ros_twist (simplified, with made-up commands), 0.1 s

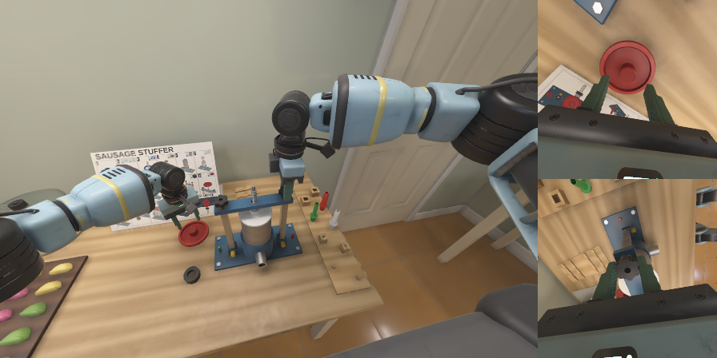R 508 -134 1030, 0 0 -100, -100 9 0, 32. L 620 181 839, 1 0 -100, -43 90 0, 54. Base. Head -12 40. Camera 177 -18 1363, 75 -16 -64, -21 -98 0

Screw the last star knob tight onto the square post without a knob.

right_twist: {linear: {x: 0.000, y: 0.000, z: 0.000}, angular: {x: 0.00, y: 0.00, z: 0.00}}
right_gripper: {position: 0.045}
left_twist: {linear: {x: 0.000, y: 0.000, z: 0.000}, angular: {x: 0.00, y: 0.00, z: 0.00}}
left_gripper: {position: 0.054}
cmd_vel: {linear: {x: 0.000, y: 0.000}, angular: {z: 0.00}}
head: {pan: 0.00, tilt: 0.00}
